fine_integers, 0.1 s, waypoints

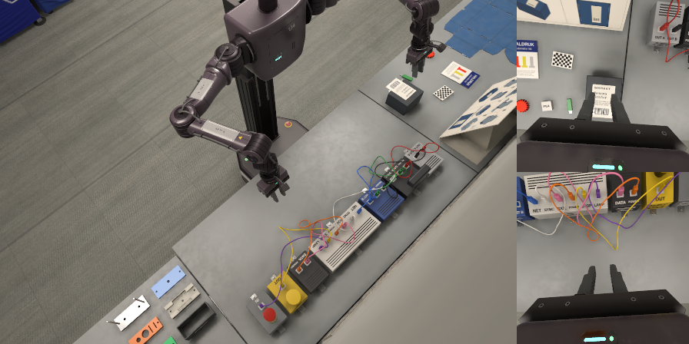R 515 -407 211, 24 1 -97, 0 -100 -1, 26. L 515 410 213, 25 0 -97, 0 -100 0, 29. Base. Camera 944 -727 1438, -40 24 -88, 67 74 -10
51503,-40704,21115,-31098,-61,-3861,2595,51507,41010,21299,-31143,56,-3901,2894,0,0,0

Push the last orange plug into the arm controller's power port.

done
